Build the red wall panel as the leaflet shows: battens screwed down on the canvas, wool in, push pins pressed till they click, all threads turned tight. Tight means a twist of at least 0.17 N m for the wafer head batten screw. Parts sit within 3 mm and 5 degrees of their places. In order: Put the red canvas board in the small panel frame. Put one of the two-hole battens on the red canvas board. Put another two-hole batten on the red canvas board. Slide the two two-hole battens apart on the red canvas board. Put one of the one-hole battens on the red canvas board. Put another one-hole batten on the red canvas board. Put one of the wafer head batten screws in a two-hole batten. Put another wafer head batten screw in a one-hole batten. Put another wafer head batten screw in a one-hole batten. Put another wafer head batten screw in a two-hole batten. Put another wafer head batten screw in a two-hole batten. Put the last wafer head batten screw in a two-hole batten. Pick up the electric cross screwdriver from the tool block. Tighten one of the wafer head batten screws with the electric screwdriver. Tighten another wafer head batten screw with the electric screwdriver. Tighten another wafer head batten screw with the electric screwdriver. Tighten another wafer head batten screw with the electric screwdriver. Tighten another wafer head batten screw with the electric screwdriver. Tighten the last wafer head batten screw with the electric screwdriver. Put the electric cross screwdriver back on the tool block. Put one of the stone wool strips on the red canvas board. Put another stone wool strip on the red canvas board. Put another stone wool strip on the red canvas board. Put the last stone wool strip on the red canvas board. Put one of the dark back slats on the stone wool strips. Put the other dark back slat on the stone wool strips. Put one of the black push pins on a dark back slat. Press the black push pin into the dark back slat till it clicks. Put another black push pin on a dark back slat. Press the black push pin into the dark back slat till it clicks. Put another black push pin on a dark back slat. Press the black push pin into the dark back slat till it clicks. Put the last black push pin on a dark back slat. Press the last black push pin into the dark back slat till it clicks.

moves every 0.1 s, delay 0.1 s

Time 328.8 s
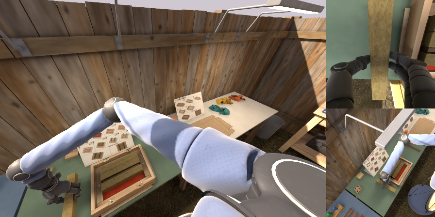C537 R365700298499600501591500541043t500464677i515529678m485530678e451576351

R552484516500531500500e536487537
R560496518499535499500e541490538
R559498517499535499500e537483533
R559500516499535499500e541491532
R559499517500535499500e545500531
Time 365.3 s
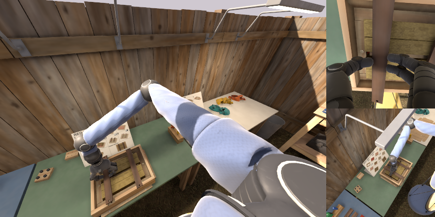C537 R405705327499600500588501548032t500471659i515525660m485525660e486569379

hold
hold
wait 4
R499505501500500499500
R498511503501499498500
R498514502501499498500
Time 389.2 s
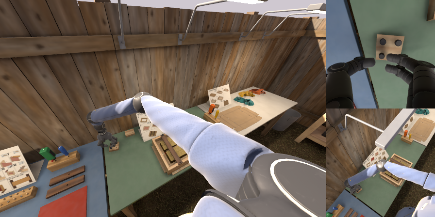C537 R379717392500600500596500527024t500476659i515523660m485522660e476583370

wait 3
R500506499
R499513499
R499517498
R499517498
R501515498
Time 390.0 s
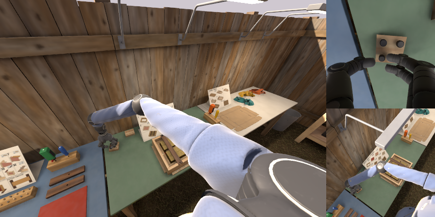C537 R379723392500600500596500527024t500476659i515523660m485522660e474588367

R501511499
R500507499
R500504498
R500502498
hold
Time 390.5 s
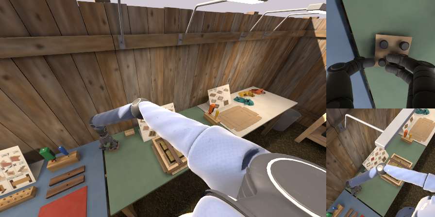C537 R379728392500600500596500527024t500476659i515523660m485522660e473591366

Rm500500501
Ri500500501
Ri500496501m500497501
Rm500496501
Ri500495500m500495500
Ri500495500m500495500
Ri500495500m500495500
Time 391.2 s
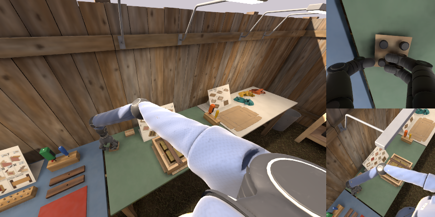C537 R379728392500600500596500527020t500476659i515518660m485518660e473591366

Ri500495500m500495500
Ri500495500m500495500
Ri500495501m500495501
Rt500502499i500501500m500501500
Rt500505498i500500499m500500499
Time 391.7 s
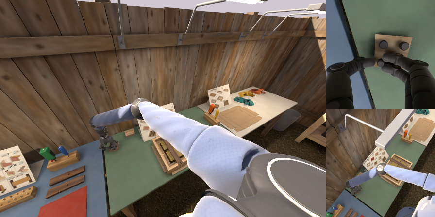C537 R379728392500600500596500527014t500475659i515512660m485512660e473591366

Rt500507497i500499498m500499498
Rt500507497i500497498m500497498
hold
Rt500507498i500495499m500495499
hold
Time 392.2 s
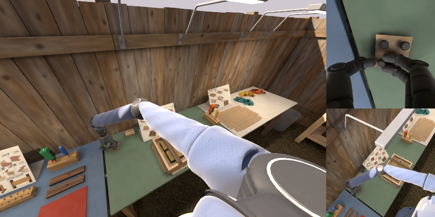C537 R379728392500600500596501527013t500477659i515513659m485513659e473591366

hold
hold
R500493498
R500487498
R500478499
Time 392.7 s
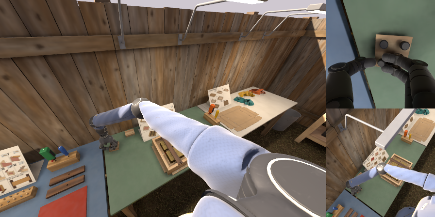C537 R379726392499600500596501527012t500478660i515512660m485512660e474589367

R503473500
R516469504500499499500
R532471508
R549480514500499500500
R561490517500498500500
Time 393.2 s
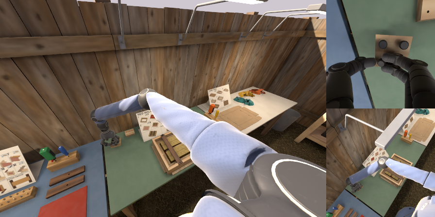C537 R391713396500600501596500528010t500479659i515511660m485511660e489579379

R568494519499498499500t500508496i500495498m500495498
R566494518499498499500t500505498
R566495518499498499500m500495498
R567495519499498499500
R566494518499498500500
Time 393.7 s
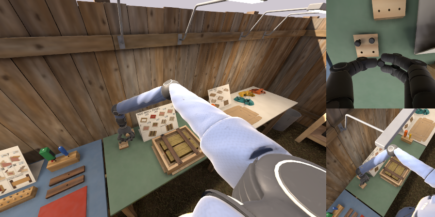C537 R426710406500600501595500532006t500482658i515510659m485511660e521573391

R566494518500498500500e556489511
R566494518500498499500e555488507
R565494518499498499500t500502499i500498499m500496498e552491505
R566495519499498499500e555492502
R566495518500498500500e555491500
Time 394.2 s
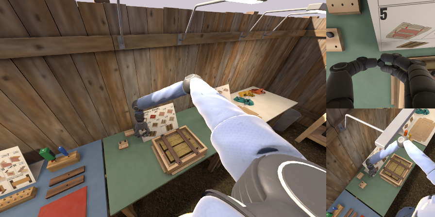C537 R461708417500600500594500535006t500481658i515509659m485511660e552566395

R564492519500498500500e554489497
R566494518500498499500
R566494518499498499500
R566494518499498499500
R565493518500498500500
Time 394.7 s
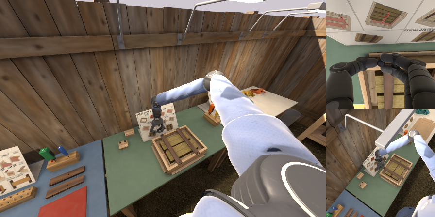C537 R498705428500600500592500539006t500481658i515509659m485511660e580561392

R565494518500498500500t500503500m500495498
R564494517500498499500e541493487
R561494516500498499500e535493488
R554494515e531495488
R545496512500499499500
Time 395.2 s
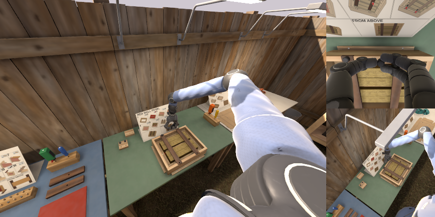C537 R527704437500600500591500542006t500481659i515509659m485510660e602558385

R533498509
R522500506500499500500
R512503502
R504504500
R500502499501500499500
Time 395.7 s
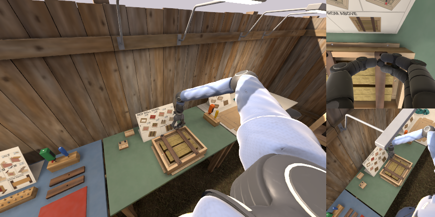C537 R537706440500600499590500543006t500481659i515509659m485510660e608559383

Rt500504498i500498500m500494497
hold
hold
hold
hold
R499498499
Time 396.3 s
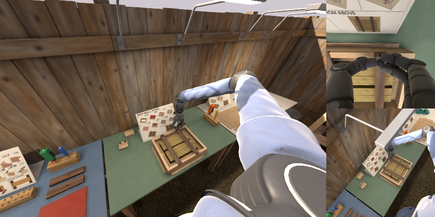C537 R538706440501600500590499543006t500481659i515509660m485510660e608559383

hold
hold
R499498498
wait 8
R500502500500500501500e500508500
R500506500e498512502
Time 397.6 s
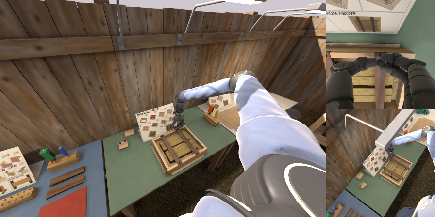C537 R538706441500600500590500543006t500481659i515509660m485510660e608558383

R500507500
R499504500
R499504499
R499503498
R499504499
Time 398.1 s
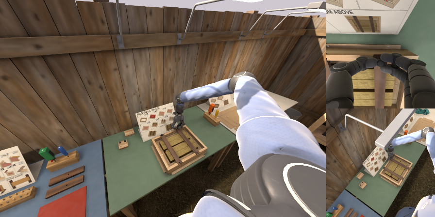C537 R537709441500600500590500543006t500481659i515509660m485510660e607560383

R500505499
R500505499
R500504498
R500502498
hold
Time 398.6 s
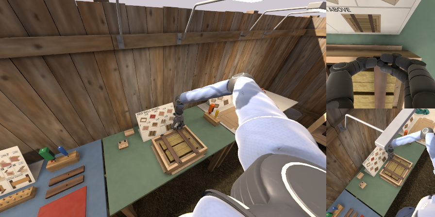C537 R537711441500600500590500543005t500481659i515509660m485510660e606562384

Ri500497498m500494496
Rt500505498i500496498m500493496
hold
Rt500504499i500498499m500495497
Rt500501500i500499500m500498499
Rt500499500i500501500m500501500
Rt500498500i500503500m500502500
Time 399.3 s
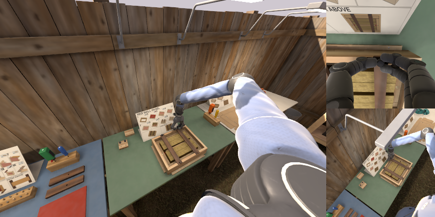C537 R537711441500600500590500543007t500480659i515509660m485510660e606562384

Rt500497500i500504500m500504500
Rt500496500i500505500m500505500
Rt500496500i500510501m500510501
Rt500499500
Rt500502499i500505500m500504500
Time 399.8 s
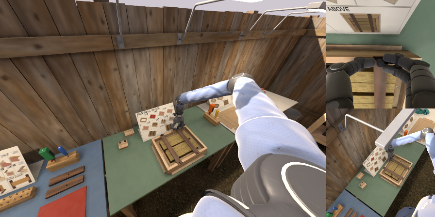C537 R537712441500600500590500543021t500476659i515519660m485520660e606562383

Rt500503500
R500497499
R500491499
R500484499
R505482501
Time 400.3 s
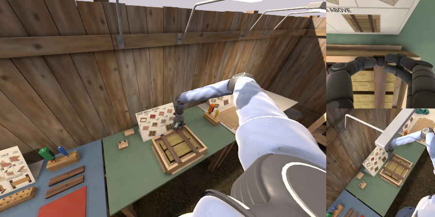C537 R538708441500600500590500543019t500479659i515520660m485520660e608561383

R510484503
R511492503
R508500503
R505506501
R501506500
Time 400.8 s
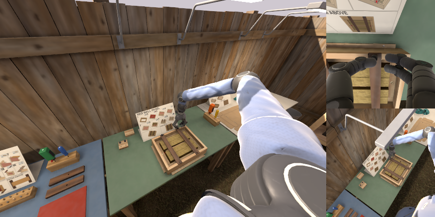C537 R542707443500600500590500543019t500479659i515520660m485520660e610560382

R500506498
R499506498
R500507498
R501508498
Rt500498503
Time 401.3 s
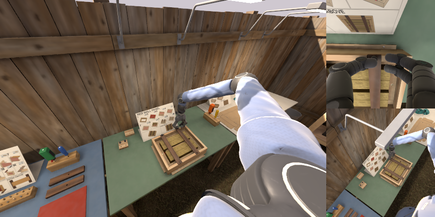C537 R542709444499600500590501543016t500481656i515520660m485520660e609561383

Rt500497504
hold
Rt500496505
Rt500496505
R500503498t500496505
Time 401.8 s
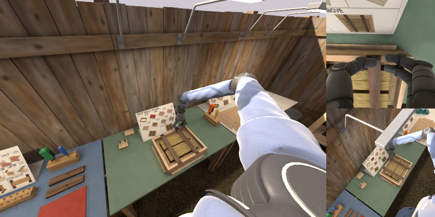C537 R542710444499600500590501543017t500480657i515520660m485520660e609561383

R500504498
R500505498t500496505
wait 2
R501505499t500495505
Rt500494506
hold
Rt500494506
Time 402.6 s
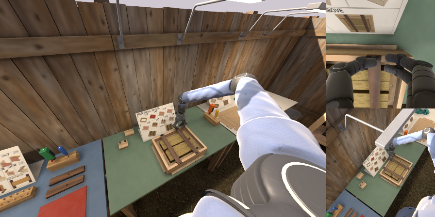C537 R542710444499600500590501543017t500480658i515520660m485520660e609562383

R501503498t500486506i500506500m500506500
R500496498t500475505i500515500m500515500
R497487497t500467511i500522513m500522513
R489478493t500459515i500524517m500523517
R477474487t500469512i500526515m500526515
R458480479t500489506i500518506m500518506e480491510
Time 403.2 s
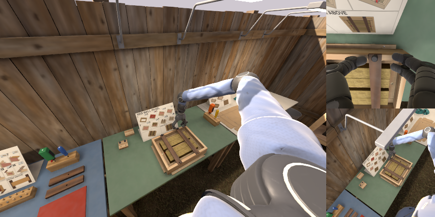C537 R539704442499600500590501543083t500440673i515546674m485546674e610558382

R443491472t500503502i500512502m500512502
R435496470t500507500
R436497470t500503500
R437496470
R438495470e456504514
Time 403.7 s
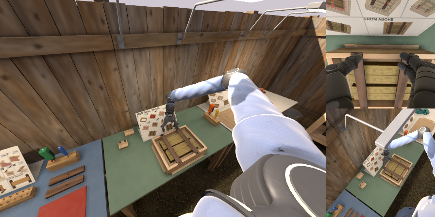C537 R509700428500600500590500543102t500437676i515561678m485561678e592558389

R436495469e451503514
R436495469500501500500e451505511
R436496469e451508509
R437496470e450505507
R436496469e445505506
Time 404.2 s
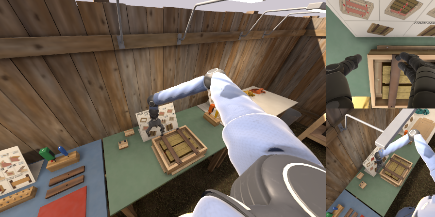C537 R473698411500600500591500542102t500437677i515562678m485561678e566559395

R436495469
R435496470
R435498473
R434502479
R433506488500501501500
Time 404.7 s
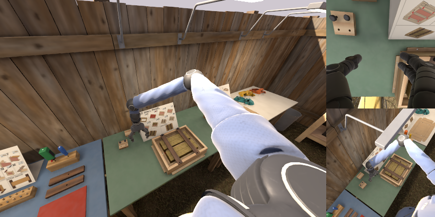C537 R439697397501600500591499542102t500437677i515562678m485561678e536563395

R435512500
R441517510e439516486
R451518516
R463515517
R475512514
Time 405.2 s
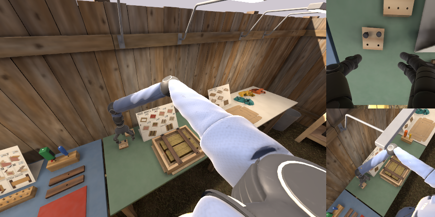C537 R413706400501600499591500541102t500437677i515562678m485561678e507571387

R483507511
R489505508
R494503504
R497501501
hold
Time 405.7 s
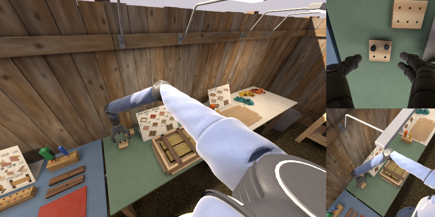C537 R405710405500600500591500541102t500437677i515562678m485561678e501573385

R500498499
hold
hold
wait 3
R501499498
hold
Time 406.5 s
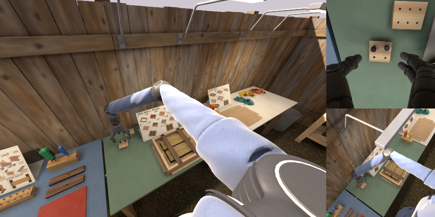C537 R405709405500600500591500541102t500437677i515562678m485561678e501573385

R500499499
hold
hold
hold
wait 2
R499505498t500503500i500498500m500499500
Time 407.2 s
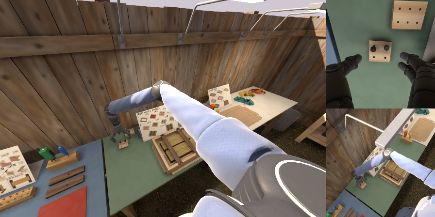C537 R406710405500600500591500541102t500437677i515562678m485561678e501573385

R498513498t500508500i500495500m500495500
R498521498t500503500i500498500m500498500
R498524499t500507500i500494500m500494500
R499524499t500497500i500501500m500501500
R500520499
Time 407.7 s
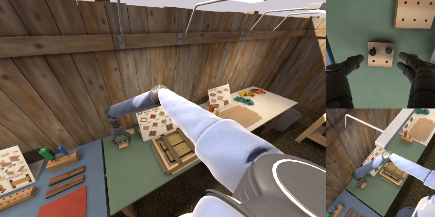C537 R405721405500600499591500541091t500444677i515557678m485557678e497581382

R500513498501500500500
R500510498
R500507499
R500505499
hold
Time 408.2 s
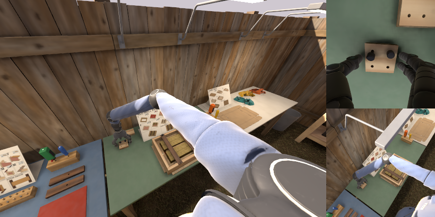C537 R405727405500600500591500541097t500440677i515559678m485559678e496585381

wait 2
Rt500505500i500495500m500495500
hold
Ri500495500m500495500
Rt500502500i500495500m500495500
Rt500502500i500495500m500495500
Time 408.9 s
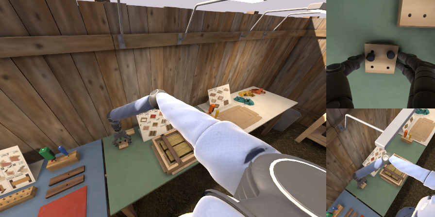C537 R405727405500600500591500541087t500444677i515554678m485553678e496585381

Rt500504500i500495500m500495500
Rt500505500i500495500m500495500
Rt500499500i500499500m500499500
Rt500503500i500497500m500497500
Rt500507500i500495500m500495500
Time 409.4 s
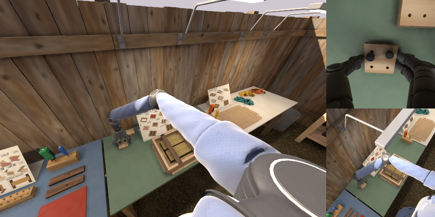C537 R405727405500600500591500541082t500446677i515550678m485550678e496585381

Rt500511499i500492499m500492499
hold
R499498498t500511499i500491499m500491499
R496496498500501500500
R492496497500502500500
R487497495500503500500
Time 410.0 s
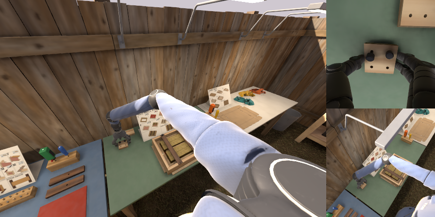C537 R403726405500600500592500539079t500447677i515549678m485549678e495585380

R484498494500503500500
R482498493500504500500
R483498494501504500500
R482498493501504500500
R483498494501504500500
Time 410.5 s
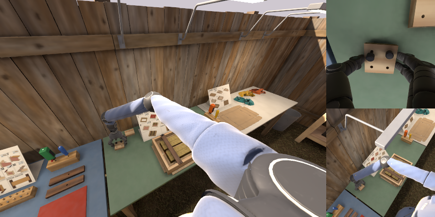C537 R395726402500600500594500533079t500447677i515549678m485549678e487587376

R484499494500503500500
R485499495500503500500
R486498495500503500500
R488498495501503500500
R490498496501502500500
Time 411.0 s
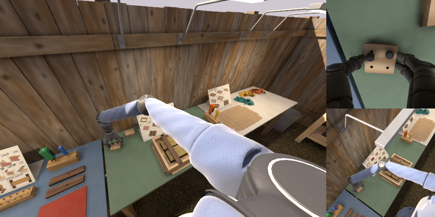C537 R387726400500600500596500527079t500447677i515549678m485549678e480589371

R491498496500502500500
R493499497
R496500498
hold
R500500498
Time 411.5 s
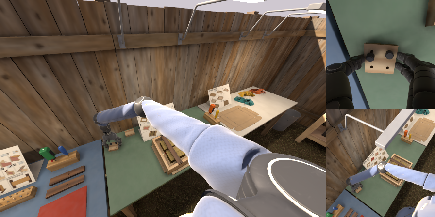C537 R384726399500600500597500526079t500447677i515549678m485549678e476590369

hold
hold
hold
R500499499
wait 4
Rt500506500i500496500m500496500
Rt500501500i500500501m500500501
Rt500498500i500502500m500502500
Rt500497500i500503500m500503500
Rt500496500i500504500m500504500
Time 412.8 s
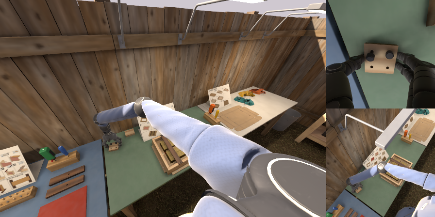C537 R384727399500600500597500526084t500445677i515551678m485551678e476590369

Rt500493500i500507500m500507500
Rt500496500
R500499498
hold
hold
hold
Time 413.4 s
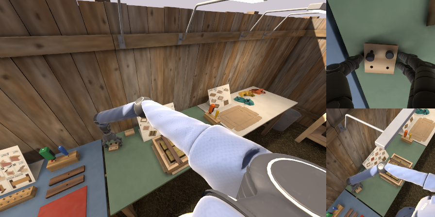C537 R384727399500600500597500526095t500440677i515558678m485558678e476590369

hold
R500490499
R500481499500501500500
R499471499500504500500
R499468499500507500500
R498476500500511500500
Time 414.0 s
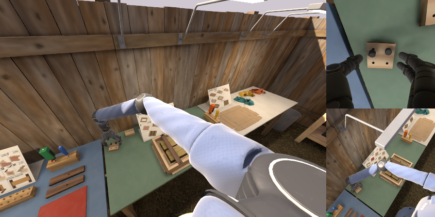C537 R384716400500600500598500519095t500440677i515558678m485558678e479584372

R498490500500516500500
R497497500500519499500
R497499501500519500500
R497499500500518500500
R498499500500519500500
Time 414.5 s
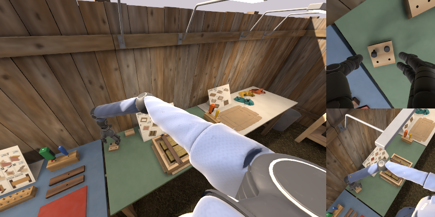C537 R383715401500600500599500489095t500440677i515558678m485558678e479586371

R496498500500519500500
R497499501500519500500
R497499500500518500500
R498499500500518500500
R497499500501518500500
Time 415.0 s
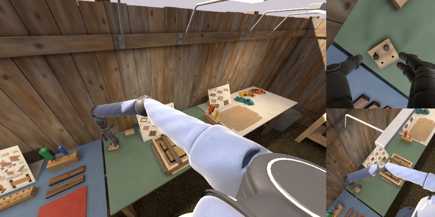C537 R381714401500600500590500456095t500440677i515558678m485558678e478589370

R498499501501519500500
R497498501500519500500
R497498501500518500500
R497499499500518500500
R498499500500519500500
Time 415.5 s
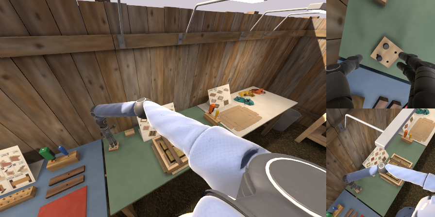C537 R379714403500600500569500428095t500440677i515558678m485558678e476592368

R497499500500519500500
R497499500501518500500
R497499500501518500500
R497498501500517500500
R498498500500515500500
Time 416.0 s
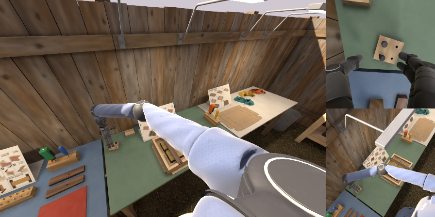C537 R378715404500600500541500409095t500440677i515558678m485558678e474595365

R499498499500512500500
R499499499500508500500
R499499499500506500500
R500499498501504499500
R500498498501503499500
